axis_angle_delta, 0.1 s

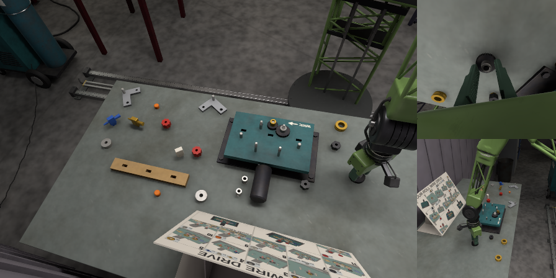R 793 234 867, 0 0 -100, 85 -52 0, 32. Base. Camera 1285 132 1648, -40 -37 -84, -56 82 -10

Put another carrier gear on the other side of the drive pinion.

position: 0.0 0.0 -0.7
base: 0.0 0.0 0.0
